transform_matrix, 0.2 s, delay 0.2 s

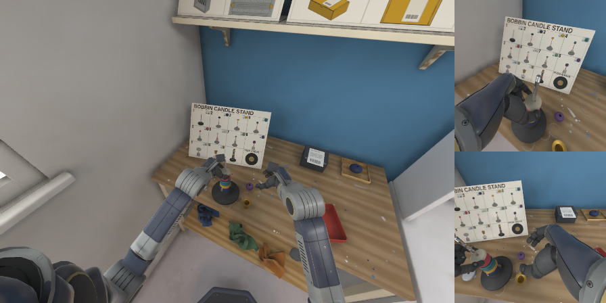R 496 -89 194, 33 55 -77, 85 -52 0, 50, tips 15 14 124, 24 79 125, 7 79 125, -10 40 66, -21 39 59. L 546 62 161, 31 -57 -76, -88 -48 0, 23, tips 15 -20 125, 15 -73 126, 6 -43 74, -10 -40 66, -22 -39 59. Base. Camera 114 8 706, 71 7 -70, 10 -100 0
right matrix: 0.402 0.853 0.333 0.496 0.654 -0.522 0.547 -0.089 0.641 -0.002 -0.768 0.194; gripper: 0.050; thumb: 0.015 0.014 0.124; index: 0.024 0.079 0.125; middle: 0.007 0.079 0.125; ring: -0.010 0.040 0.066; little: -0.021 0.039 0.059
left matrix: 0.366 -0.879 0.305 0.546 -0.671 -0.477 -0.568 0.062 0.645 0.003 -0.764 0.161; gripper: 0.023; thumb: 0.015 -0.020 0.125; index: 0.015 -0.073 0.126; middle: 0.006 -0.043 0.074; ring: -0.010 -0.040 0.066; little: -0.022 -0.039 0.059
base: 0.000 0.000 0.000

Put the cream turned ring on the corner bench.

right matrix: 0.401 0.854 0.331 0.496 0.655 -0.521 0.547 -0.089 0.640 -0.003 -0.768 0.194; gripper: 0.051; thumb: 0.015 0.013 0.124; index: 0.024 0.081 0.125; middle: 0.007 0.080 0.125
left matrix: 0.366 -0.879 0.305 0.546 -0.671 -0.476 -0.568 0.062 0.645 0.004 -0.764 0.161; gripper: 0.006; thumb: 0.015 -0.031 0.122; index: 0.016 -0.061 0.123; middle: 0.006 -0.043 0.071; ring: -0.010 -0.040 0.063; little: -0.021 -0.039 0.056
